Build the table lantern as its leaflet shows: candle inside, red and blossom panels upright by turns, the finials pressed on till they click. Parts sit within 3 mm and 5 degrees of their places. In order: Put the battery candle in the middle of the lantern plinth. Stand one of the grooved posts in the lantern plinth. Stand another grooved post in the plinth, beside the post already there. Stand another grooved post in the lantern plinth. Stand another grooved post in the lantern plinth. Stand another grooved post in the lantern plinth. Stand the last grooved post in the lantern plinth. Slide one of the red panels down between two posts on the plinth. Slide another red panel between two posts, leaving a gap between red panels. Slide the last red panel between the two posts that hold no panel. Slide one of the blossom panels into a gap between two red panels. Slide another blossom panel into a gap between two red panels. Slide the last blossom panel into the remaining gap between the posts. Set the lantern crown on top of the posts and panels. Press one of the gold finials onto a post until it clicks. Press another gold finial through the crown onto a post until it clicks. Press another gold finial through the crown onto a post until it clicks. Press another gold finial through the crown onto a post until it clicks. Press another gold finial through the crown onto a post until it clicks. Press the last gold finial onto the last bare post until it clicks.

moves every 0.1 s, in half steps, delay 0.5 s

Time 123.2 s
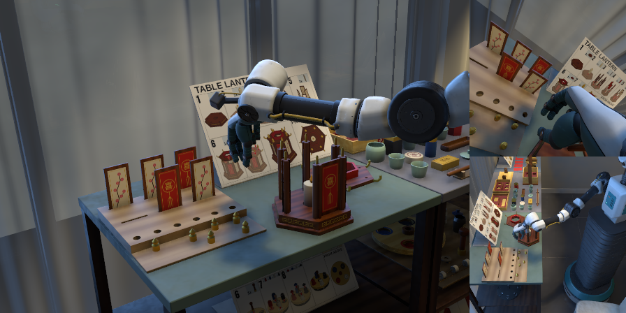C520 R492608541500600500458500591020t515529625i524564626m506564626r490541566l479539560e570564475

B537491517
B532493515
B525494512
B519495509
B511497505
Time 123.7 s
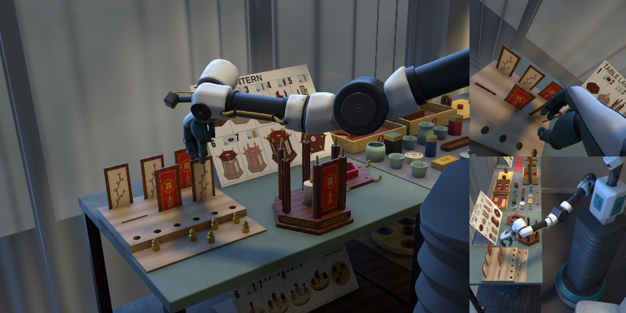C520 R466608549500600500451500587020t515529625i524564626m506564626r490541566l479539560e549564489

hold
hold
hold
hold
hold
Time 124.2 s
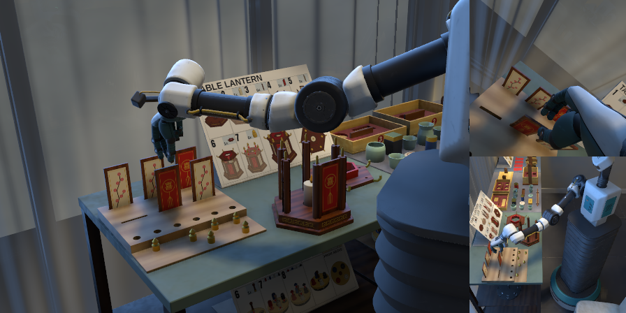C520 R453608552500600500448500585020t515529625i524564626m506564626r490541566l479539560e538565495

hold
hold
hold
hold
R503514495
